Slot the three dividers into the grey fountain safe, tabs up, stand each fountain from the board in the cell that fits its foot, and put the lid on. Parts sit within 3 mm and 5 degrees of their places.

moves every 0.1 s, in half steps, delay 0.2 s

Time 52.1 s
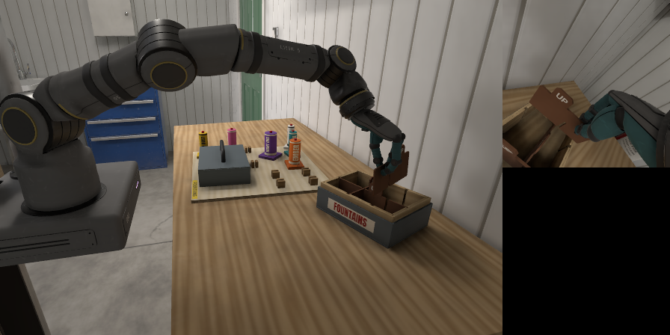C522 R564551384513599499553493416000t513531605i518542605m504543605e467500382

R503506500501504501500
R506514500501508504500
R507522501503510506500
R506526500502510507500
R503522500
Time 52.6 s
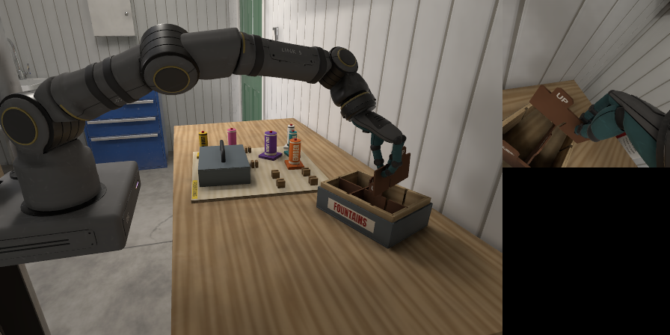C522 R564553384512599500552494415000t513531605i518542605m504543605e467502383

R501518499
R500514500
R499514499501500501500
R499512499
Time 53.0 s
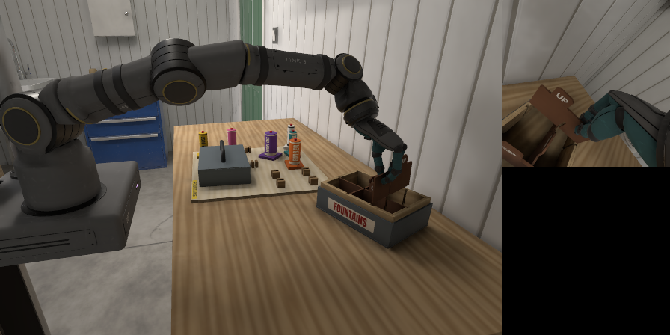C522 R565556384509600500549495413000t513531605i518542605m504543605e469507386

R497510497500500503500
R499508499497500503500
R500508500496500504500
hold
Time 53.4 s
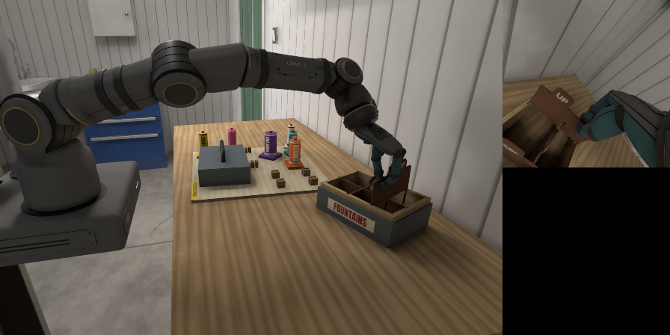C522 R565558384508600500549496413000t513531605i518542605m504543605e470508386

hold
hold
hold
R501506499
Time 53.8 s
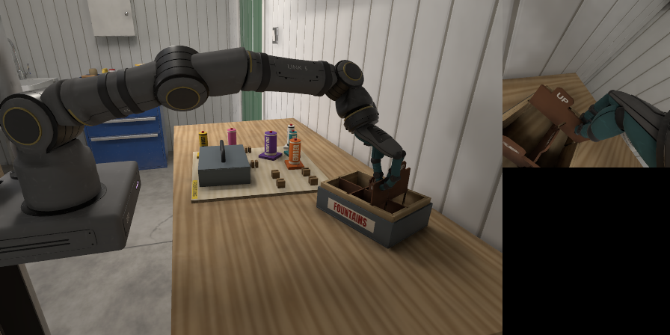C522 R565559384507600499549495413000t513531605i518542605m504543605e470510387

R501514499500500503500
R503522500
R501524501499500504500
R501528501
R501530501
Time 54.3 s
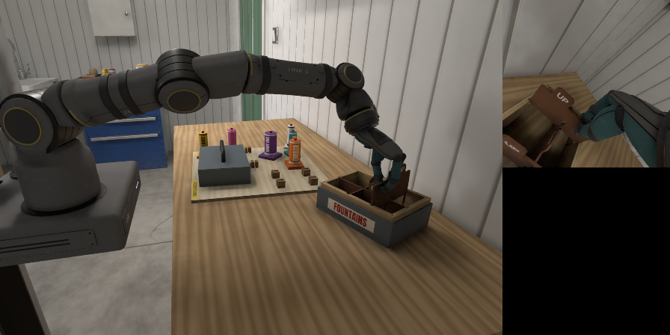C522 R565561384506600499549496413000t513531605i518542605m504543605e471511388

R501532499499498501500
R501532499
R501530499500500503500
R500528500
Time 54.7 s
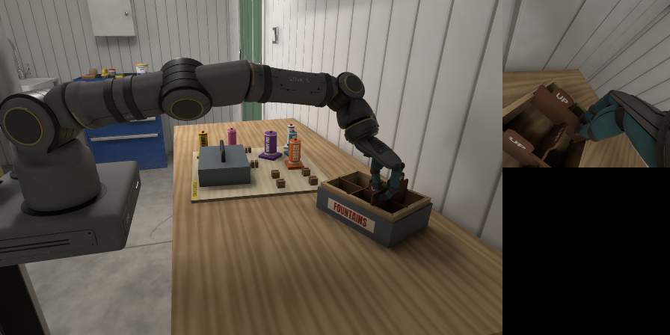C522 R565566384504600498549496413000t513531605i518542605m504543605e471515389

R501522501500500503500
R501518501499500501500t502510497i499497499m500498500
R500510500
hold
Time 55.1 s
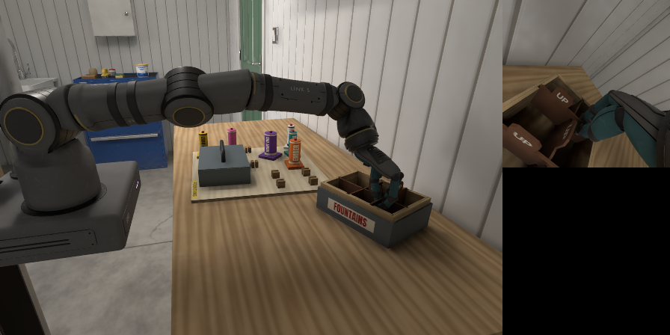C522 R565571384503600498549497413000t513531605i518542605m504543605e472519391

hold
hold
hold
hold
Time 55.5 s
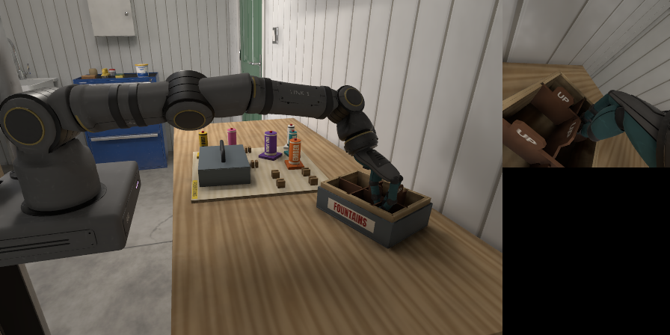C522 R565572384503600497549496413000t513532605i517543606m504544607e472520392

Rt501507498i500497499m500498499
Rt500502500i500499500m500499500
Rt500499500i500501500m500501500
Rt500499500m500502500
Rt500498499i500502500
Rt500498500i500503501m500503500
Rt500495500i499507500m500507500
Rt500493500i500511500m500509499
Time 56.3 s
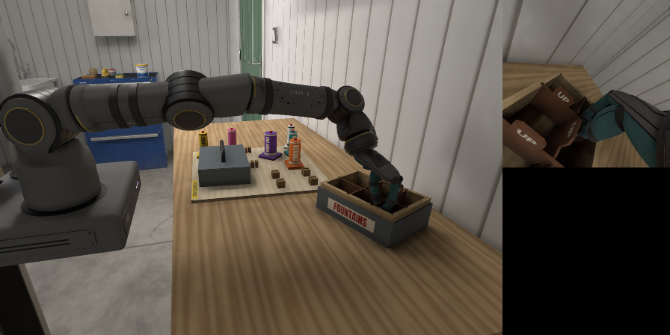C522 R565572384503600497549496413003t513530605i517545606m503546607e472520392

Rt500496500m500506499
Ri501504499
hold
hold
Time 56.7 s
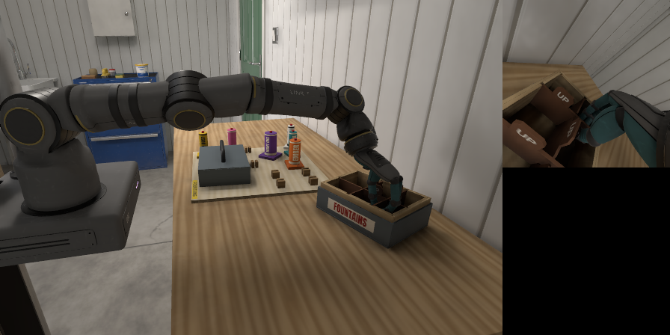C522 R565572384503600497549496413017t513524605i517554606m503554606e472520392

R500498500
R501484499
R500468500
R500444500
R497432506500498500500
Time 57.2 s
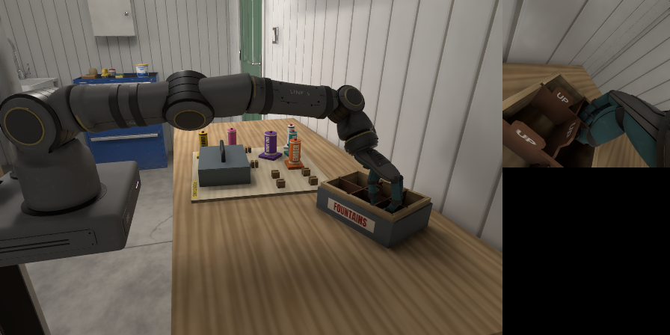C522 R565571384503600497549496413018t513524605i518554605m503554606e472520392

R486440520500494500500
R474458539500490500500e487428462
R463476550501486501500
R456482560501484501500
